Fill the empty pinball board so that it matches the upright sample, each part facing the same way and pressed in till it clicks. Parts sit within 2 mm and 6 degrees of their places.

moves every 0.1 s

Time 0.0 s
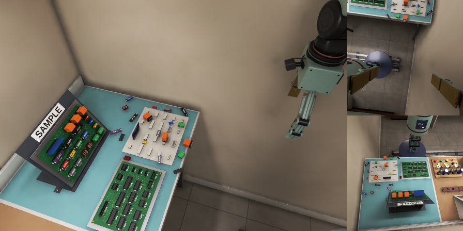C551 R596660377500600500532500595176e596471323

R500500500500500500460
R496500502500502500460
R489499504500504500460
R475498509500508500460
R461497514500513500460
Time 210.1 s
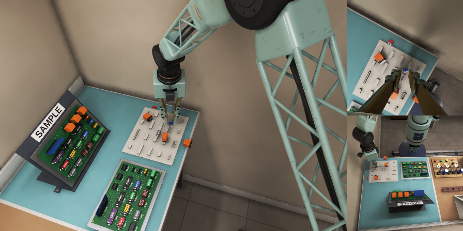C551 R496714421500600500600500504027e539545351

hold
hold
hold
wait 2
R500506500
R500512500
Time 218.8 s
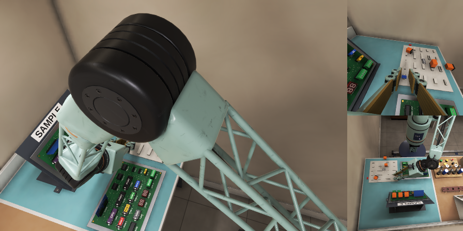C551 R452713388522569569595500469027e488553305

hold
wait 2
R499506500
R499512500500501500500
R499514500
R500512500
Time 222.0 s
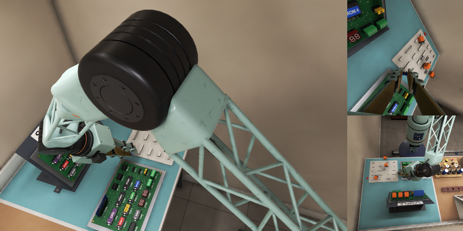C551 R455712376545582534579445527018e489556312

R506501487474486487500
R506501487473485488500
R506500487472485490500
R506500486470484491500
R507502486468484492500
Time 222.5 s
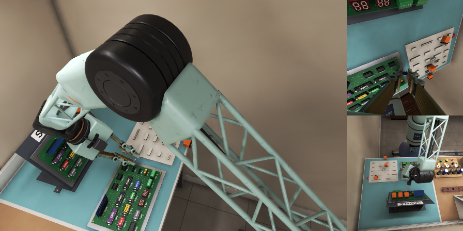C551 R458712369555583506553459574018e487562320

R507503487468485494500
R506505488471487496500
R505507490475489498500
R504509493484493499500
R503507497492497499500
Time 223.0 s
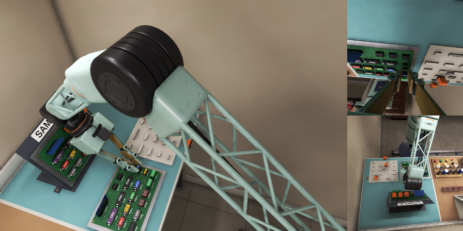C551 R461715363561577482532497595018e484572330

R502504499497499500500
hold
R500500500
hold
hold
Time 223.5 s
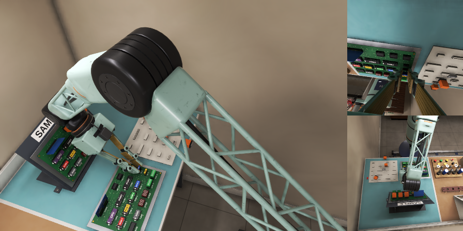C551 R461716363561577480531500595018e484573331

hold
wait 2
R500501500
R501503500
R501503500
R500503500
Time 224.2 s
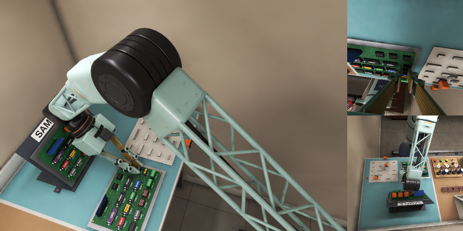C551 R461717362561577480531500595018e484574331

R500503500
R500503500
R500504500500500500500
R500505500
R501505500
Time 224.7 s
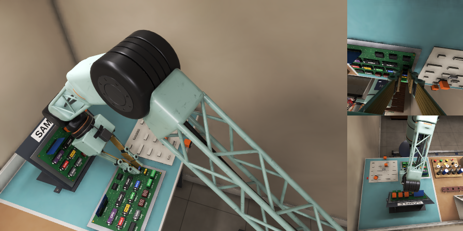C551 R461717363562576480531500595018e483575331

R501506500
hold
hold
R501507500
R501508500
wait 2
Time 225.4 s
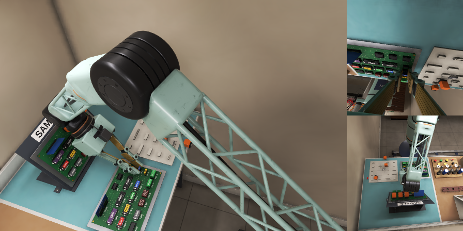C551 R461717363562576480531500595018e483575331

hold
R502509500
R502510500
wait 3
R501505500
R500501500500500501510
R500500500500500501506
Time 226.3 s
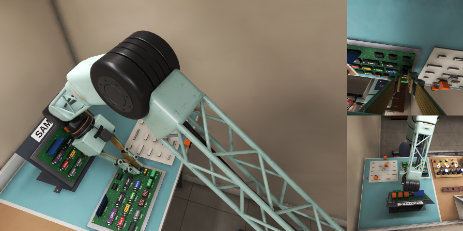C551 R461718363562576480531500595018e483575331

hold
hold
R500500500501500501500
R501497500502500505500
R502494499503500510500
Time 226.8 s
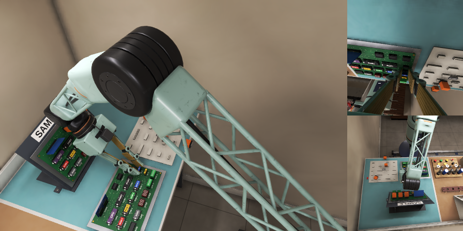C551 R462717362558579481531500595024e485572331

R503493499505500517500
R503495499507500522500
R505495499507500524500
R505497499507500525500
R505499499507500525500
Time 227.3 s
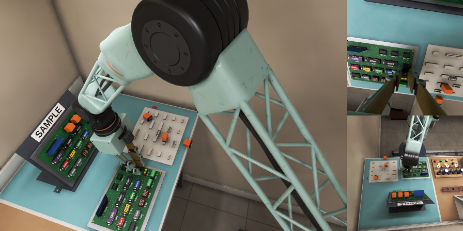C551 R464716362523597493531500595024e505547323

R505499498507500523500
R504500499505500518500
R502500500503500512500
hold
hold
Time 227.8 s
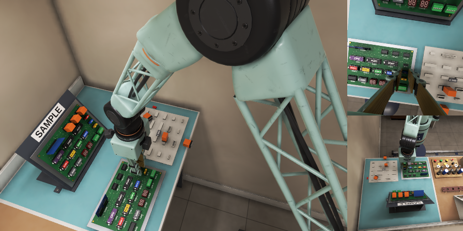C551 R465716361500600500531500595024e519535318

R499501500500501500500
hold
hold
R500500500
hold
hold
R500500500500500500485
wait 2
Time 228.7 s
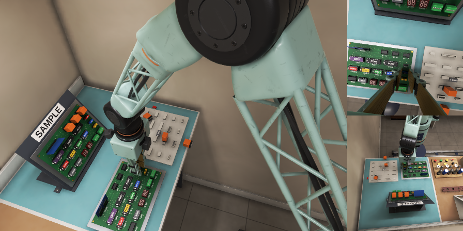C551 R465716361500600500531500595022e519535318

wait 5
R500502500
R500504500
R500506500
R500507500
R500509500
R500511500
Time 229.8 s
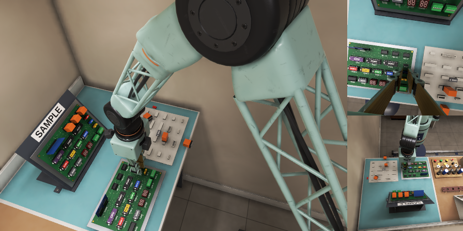C551 R465716361500600500531500595018e519535319

R500513500
R500514500
R500514500
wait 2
R500515500
R500517500
hold
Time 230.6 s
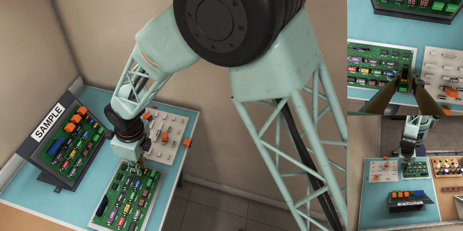C551 R465717361500600501531499595018e518536319

hold
R500507500
R500502500500500500510
R500500500500500501506
hold
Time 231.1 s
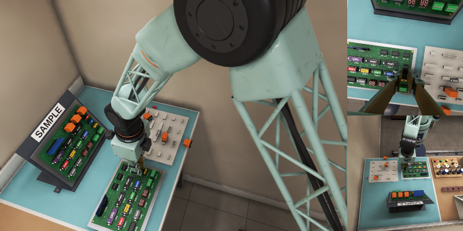C551 R465717361499600501531500595019e519536319

hold
R500499500
R500494500
R500487502
R501480510501505499500
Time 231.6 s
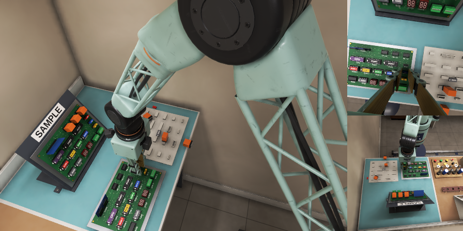C551 R465714362499600501531500595024e521534318

R502478520501511499500
R504484536502520499503
R506494550503528499500
R507501559504532499500
R508501563506534499500
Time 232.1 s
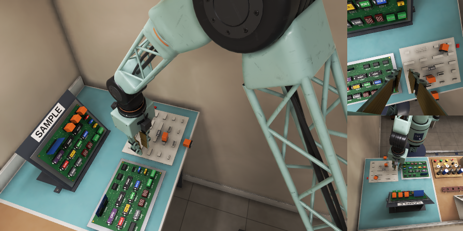C551 R468707383502600504567496575027e525535325

R508501564507535500500
R507501564508535500500
R508501564508535501500
R507501564509535502500
R508503564509535502500
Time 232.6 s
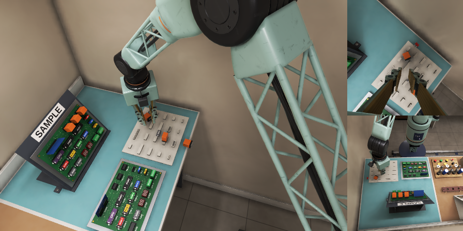C551 R473707417506599511598492517027e525545341

R507505564509534503500
R507512561509532503500
R506517554509529503500
R504518539508521502500
R503513524506512502500
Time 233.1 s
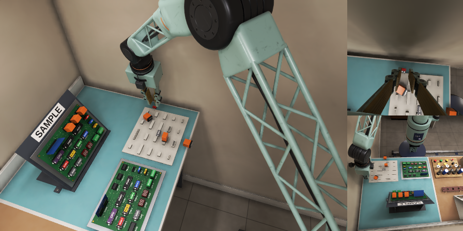C551 R476714446510598517592497462027e524558356

R501506512505505501500
R501503504
R500501500502500500500
hold
hold
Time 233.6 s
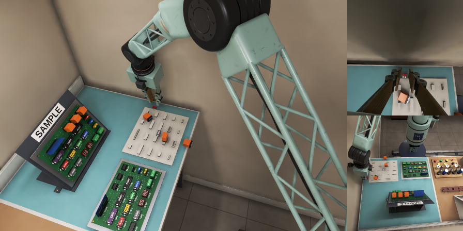C551 R477715449510597520591499458027e523559357

hold
hold
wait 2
R500506499
R500512499500499500500
R500515500
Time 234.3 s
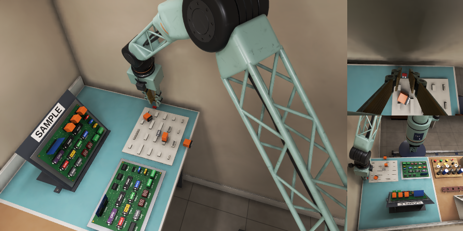C551 R477718449510597521591499458027e523560358

R501513500
R500508500
R500504500
hold
R500500500500500500489
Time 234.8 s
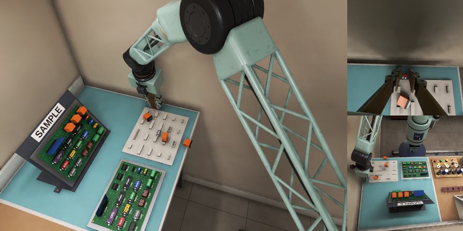C551 R477722449510597521591500458027e522562359

hold
hold
hold
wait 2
R500493500
R500485500500498500500
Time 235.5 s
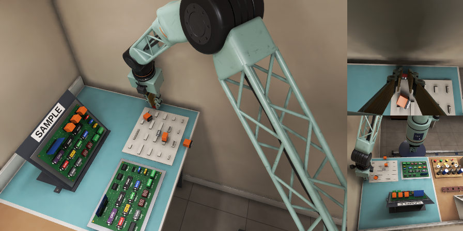C551 R477721449510597521591499458019e522562359

R499474497498492499500
R498469495496485498500
R496474493494477496500
R496486491493471496500
R495496490492467496500
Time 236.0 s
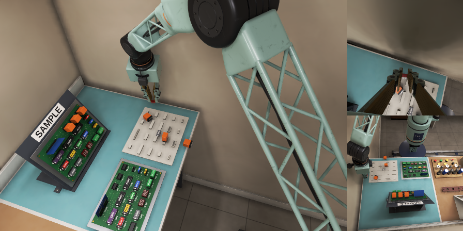C551 R475708446508598517599493492019e525555354

R495498490493466497500
R495500490493466497500
R495501490493466498500
R494501490493465499500
R495500489493464499500
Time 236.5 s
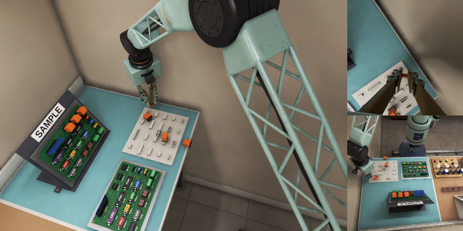C551 R472708440505600509583491555019e525556355

R495500489493464500500
R495501489493464500500
R495501489494464501500
R494500489494464502500
R495499489494464503500
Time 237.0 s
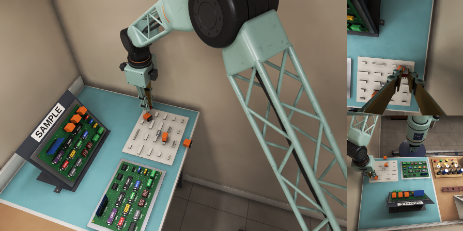C551 R469708434501600499528500596019e525556356

R495500490494464503500
R495500490495464504500
R495501489495464505500
R495500489495464506500
R495500489496464506500
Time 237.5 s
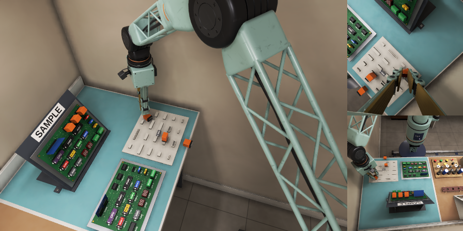C551 R467708428497599490461508592019e526557357

R494500489496464506500
R494503489496464507500
R495507489496465508500
R496515491497469508500
R496522492497474507500
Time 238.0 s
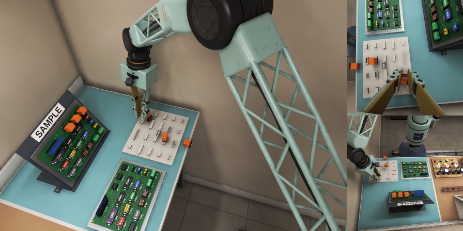C551 R464711422494598482412504548019e525560359

R497522494498482505500
R499514497499491503500
R500507499500497502500
R499504500
R500501500
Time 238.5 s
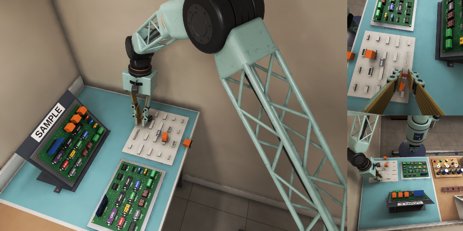C551 R463718421492597478405500531019e523564362

hold
hold
R500501500500500500510
R500501500500500500506
hold
hold
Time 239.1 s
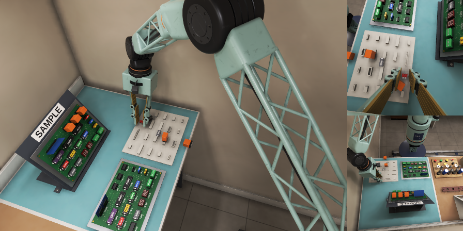C551 R463719421492597478405500531028e523565362

hold
hold
R500498500
R500495500
R500492500501502499500
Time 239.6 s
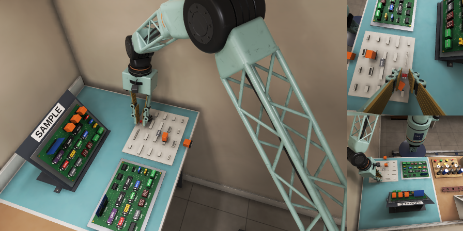C551 R463717421492597479405500532025e523564362

R500491499502507497500
R499493499504514496500
R500496499507521494500
R500497499509525493500
R499498499510527493500
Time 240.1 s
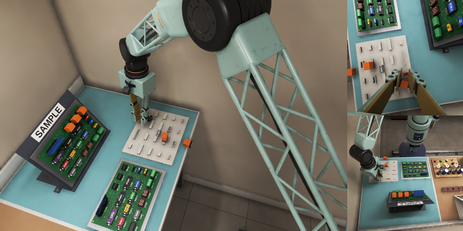C551 R463714420496600491422503562025e523558355

R499499500510528494500
R500499499510527496500
R500499499511526497500
R499498499511525498500
R499498499510524499500
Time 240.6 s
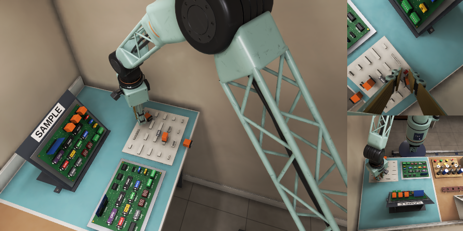C551 R462714420502599510462492592025e520552346

R500499498510524499500
R500500499510523500500
R499499499510522501500
R500499500510522502500
R499500498510522502500
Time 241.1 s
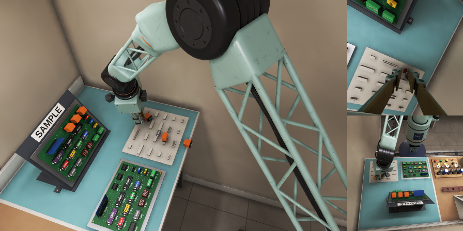C551 R462714420508596525504474597025e516549339

R500500499511521503500
R500500499511521504500
R500499499511521504500
R500500499511520505500
R500500499511520506500
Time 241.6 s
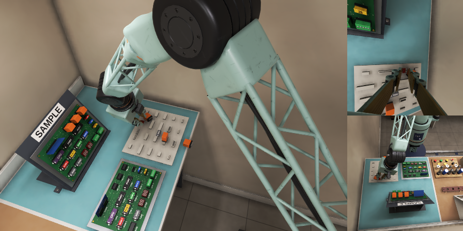C551 R462713419512591540542458581025e511549333

R500499499511520506500
R500500499511520506500
R499501499512519508500
R499500500512518508500
R500500499512519509500
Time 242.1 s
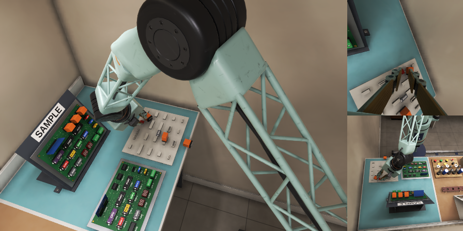C551 R462713419517583553572453550025e506550329

R500500499513519510500
R500500500513519510500
R500501499513518511500
R500501499514518512500
R500500500515518513500
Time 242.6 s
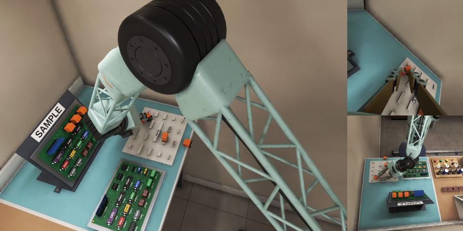C551 R462713419521572566593464510025e499554326

R499501500516518514500
R500501499516518515500
R500501499516517516500
R500500500515516516500
R500501500512512512500
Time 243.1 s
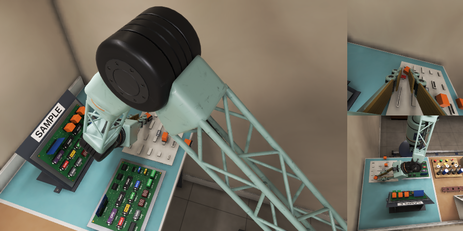C551 R462714418525559577596494473025e491560323

R500501500508507507500
R500500499504503503500
hold
hold
hold
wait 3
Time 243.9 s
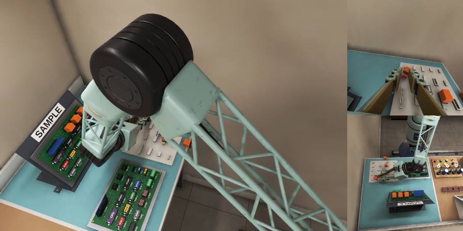C551 R462714418526555579595500469025e488563323

R500506501
R499511501501501500500
R499514501
R499512500
R500508500
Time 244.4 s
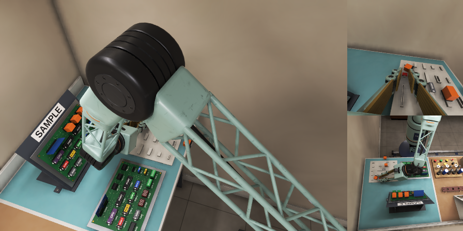C551 R462719419527555579595500468025e485567324

R500505500
hold
hold
R500499500499500500491
hold
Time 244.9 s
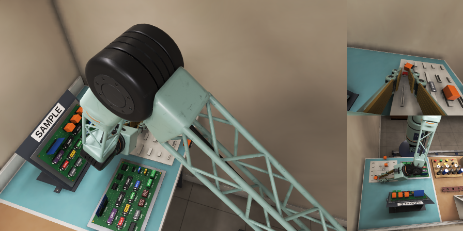C551 R462720419527555579595500468025e484568324

R500500500500500500500
hold
hold
hold
R500496499
R500490498499499499491
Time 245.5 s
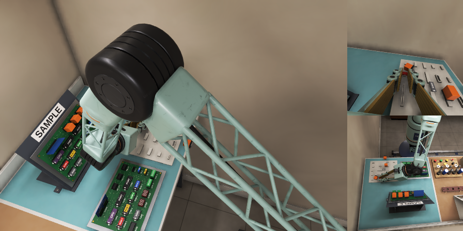C551 R462720418527555579595500468019e485568324

R499485494495498495500
R498485488490497491500
R497489482486495487500
R498495479483493484500
R497499477481492484500
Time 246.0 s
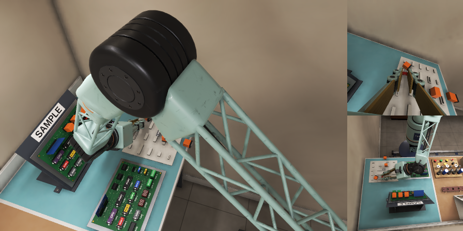C551 R461713411532564570595476479018e489560320

R497499477480492485500
R497499476480491485500
R497499476479490486500
R497499476478489486500
R498499475477488487500
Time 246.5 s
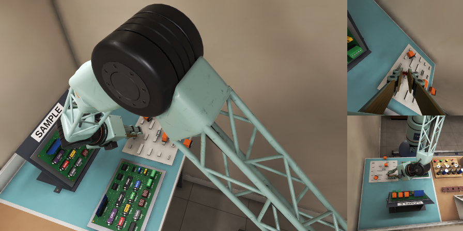C551 R459713398539577551585449511018e491557318

R497500475476488488500
R497499475475487489500
R497500474474486490500
R498500472473485491500
R498500472472484492500
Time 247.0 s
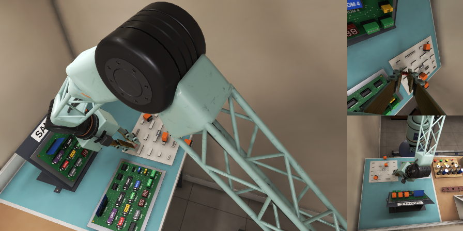C551 R457712384545586525566449556018e492557320

R498500472471484494500
R498500471470484496500
R498501470469483497500
R498503473472485499500
R498506478477488500500
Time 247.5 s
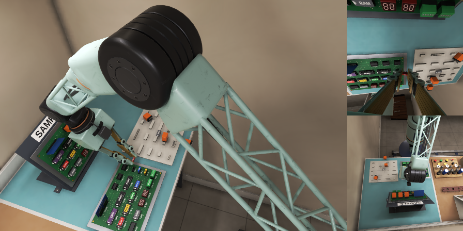C551 R455712369547588495538485591018e491561325

R500506486484492500500
R500506493491496500500
R501505497496499500500
hold
hold
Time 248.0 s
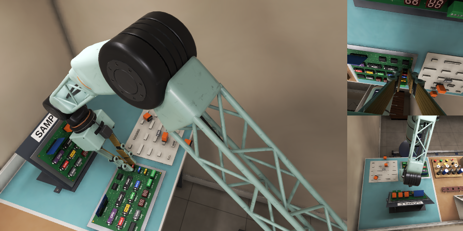C551 R455715365548586485531500595018e490565328

hold
hold
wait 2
R500501500
R500503500
R500504500
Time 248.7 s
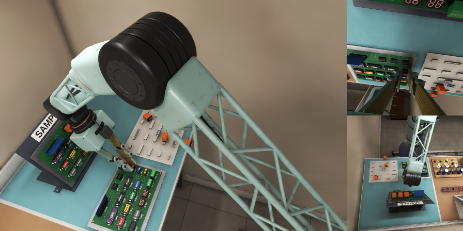C551 R455716365548586485531500595018e489565328

R500503500
R500503500
R500504500
R500504500
R500505500
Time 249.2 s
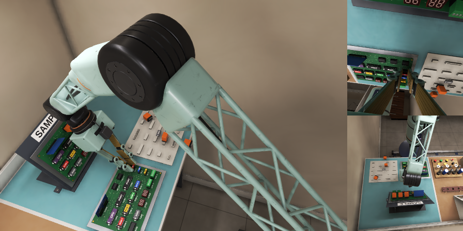C551 R455716365548586485531500595018e489566328

R500507500
R501508500
R501509500
R501510500
R501511500
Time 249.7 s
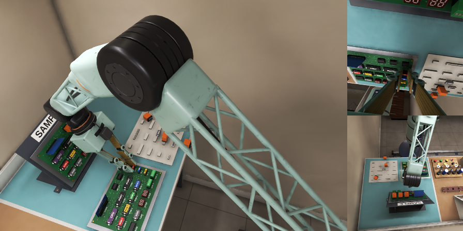C551 R455717365549586484531500595018e488567329

R501511500500500501500
hold
hold
R501506500
R501501500500500502510
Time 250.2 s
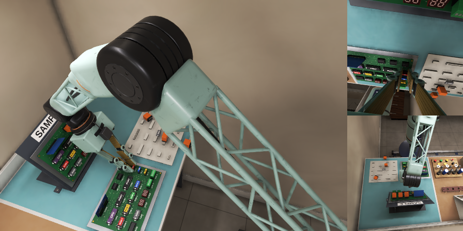C551 R455717365549586484531500595018e488567329

R500500500500500501506
hold
R500500500
R500499500
R500495500
